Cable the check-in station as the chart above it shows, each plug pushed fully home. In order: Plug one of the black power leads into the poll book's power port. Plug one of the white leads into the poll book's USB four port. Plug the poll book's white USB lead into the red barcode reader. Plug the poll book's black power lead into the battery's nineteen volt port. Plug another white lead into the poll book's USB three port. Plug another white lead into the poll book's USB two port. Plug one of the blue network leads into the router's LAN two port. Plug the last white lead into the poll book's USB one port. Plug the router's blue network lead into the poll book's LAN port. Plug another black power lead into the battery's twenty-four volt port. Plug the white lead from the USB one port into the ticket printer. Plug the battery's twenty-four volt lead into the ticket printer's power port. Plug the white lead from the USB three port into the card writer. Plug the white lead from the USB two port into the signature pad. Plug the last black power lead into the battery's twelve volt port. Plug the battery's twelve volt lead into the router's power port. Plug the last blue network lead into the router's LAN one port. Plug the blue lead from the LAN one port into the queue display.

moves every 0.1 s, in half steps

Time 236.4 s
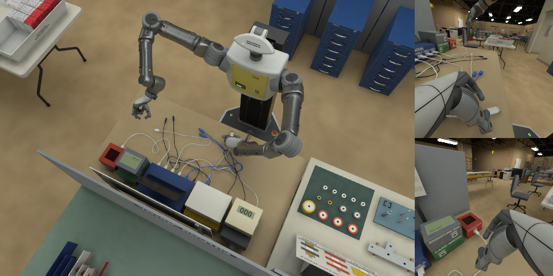C564 R388900478501585447400500497010t517532622i518570623m507547580r489543571e409827586 L516947468505577564600500492013t516470622i518429623m507453580r489457571e577839405

hold
hold
R504496500 L504500500
hold
hold
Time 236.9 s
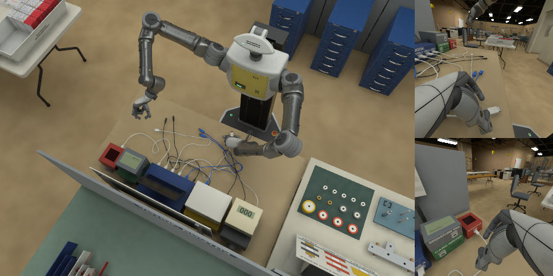C564 R388900478501585447400500497010t517532622i518570623m507547580r489543571e409826586 L516947468505577564600500493013t516470622i518429623m507453580r489457571e577839405

hold
hold
L505516518
L508534532
L508536527
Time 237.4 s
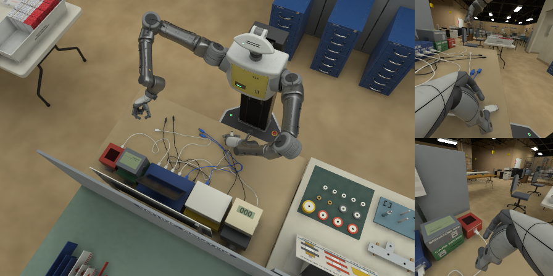C564 R388900478501585447400500497010t517532622i518570623m507547580r489543571e409826586 L517951471505577564600500492013t516470622i518429623m507453580r489457571e577844404

L505528513
L501516506501500502500
hold
hold
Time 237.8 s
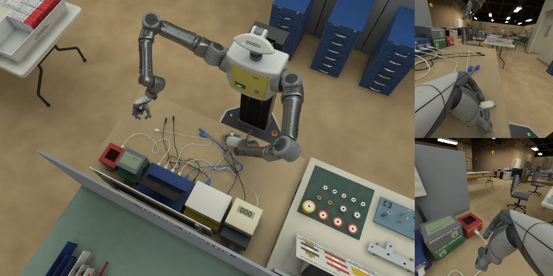C564 R388900478501585447400500497010t517532622i518570623m507547580r489543571e409826586 L517954473505577564600500492013t516470622i518429623m507453580r489457571e577849403

Lt500499500i500501500
L502502499t501495500i501504500
hold
Li500504500
L503502501t501496501i500504501
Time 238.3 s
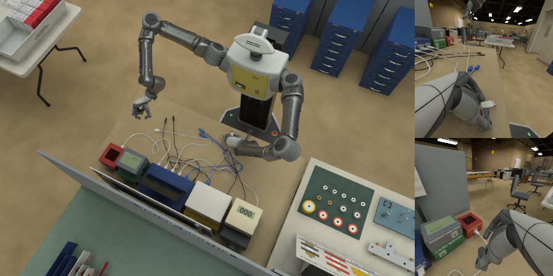C564 R388900478501585447400500497010t517532622i518570623m507547580r489543571e409826586 L517955473505577564600500492007t517466622i519433623m507453580r489457571e577849403

Li500504501
Lt500501500i500501500
Lt500496498i501504497m500500499r500500499
L502500499500498500500t501489496i502511494m500500497r500500497
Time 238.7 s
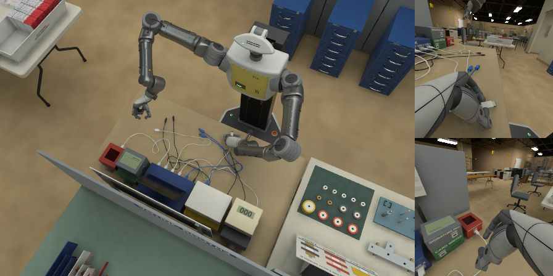C564 R388900478501585447400500497010t517532622i518570623m507547580r489543571e409826586 L517955473505577564600500492005t517465622i519434623m507453580r489457571e577849403

L501484493500490500500t502477490i504522487m500500496
L496464484500480500500t504468484i507529480r500500497
L487446468500468500500t503473487i505525484m500500497r500500497
L474440452500458500500t502478491i503521488m500500497r500500497
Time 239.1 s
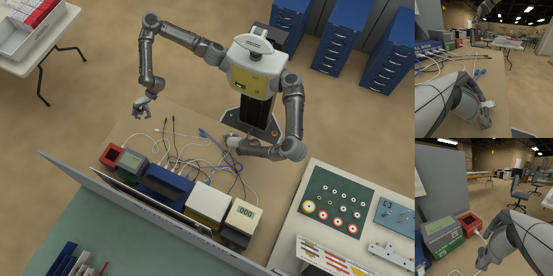C564 R388900478501585447400500497010t517532622i518570623m507547580r489543571e409826586 L515948469496577564600500507003t517463621i519436622m507453575r489456567e587847402

L460444435501450502500t502478491i504520489m500500497r500500497
L448452424501444502500t503475489i505524486m500500497r500499497
L441460416501442502500t503471486i505527482m500500497r500499497
L442468413500442500500t504468483i507530479m500500497r500499497e561584504
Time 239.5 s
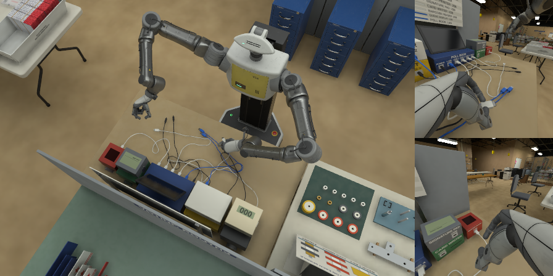C564 R388900478501585447400500497010t517532622i518570623m507547580r489543571e409826586 L503938453472577558590499544003t517463622i519436623m507453571r489456563e605855402

L444472417498444501500t505464480i508532476m500500497r500499498e536578503
L449474426499448503500t505463479i508534474m500499498r500499499e509564504
L456478440499456503500t505463479m500499498r500498499e495552503
L465484455499466503500t505464479e483538502
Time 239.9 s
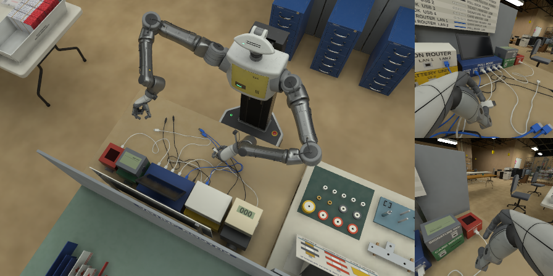C564 R388900478501585447400500497010t517532622i518570623m507547580r489543571e409827586 L491932436453577544568499574002t518462622i519435623m507452568r489454561e609867402

L480490475499480503500t505464479e488526502
Lt504465479i508535473
L500500500t504466480i508534475
L501498502498500501500t503471484i506531479m500499499r500500499
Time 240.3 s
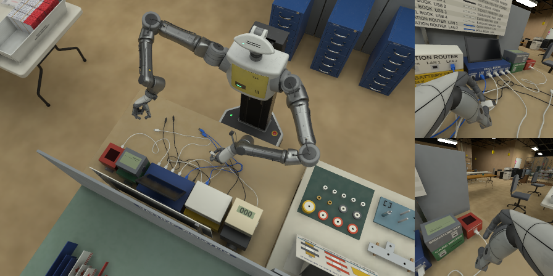C564 R388900478501585447400500497010t517532622i518570623m507547580r489543571e409826586 L488931433449576540561499579002t518461622i519434623m507452568r489453560e607870402

Lt502476488i505526484m500499498r499499498
Lt502481491i504522488m500499498 B500498500
Lt501484493i503518491m500500499 B500491500
Lt501484493m500500501r500500501 B500481500
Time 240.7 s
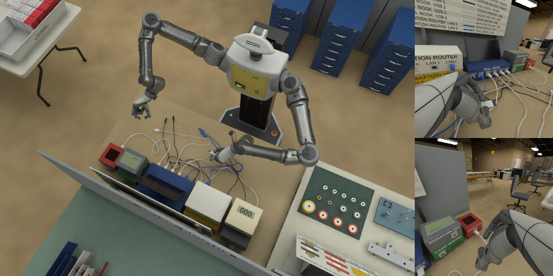C564 R387900478501585447400500497010t517532622i518570623m507547580r489543571e408826587 L487931433449576540561500579003t518462622i521435623m507450565r488453559e606870403

Lt501484493 B501470501
Lt501484493 B501460501
R496502505 Lt502483493m500501501 B501452501
B501445501
